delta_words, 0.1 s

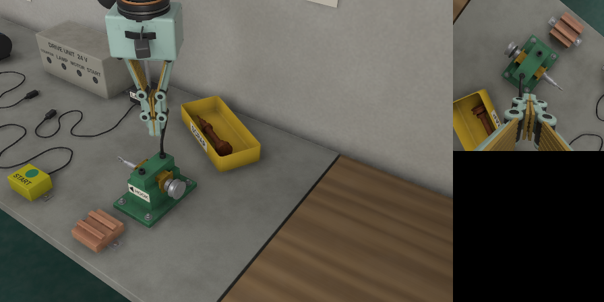R -138 547 772, 0 100 0, -100 0 9, 0. Camera 1482, 1 62 78, 100 -1 0

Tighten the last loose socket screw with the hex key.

R up 2 tipaway 0
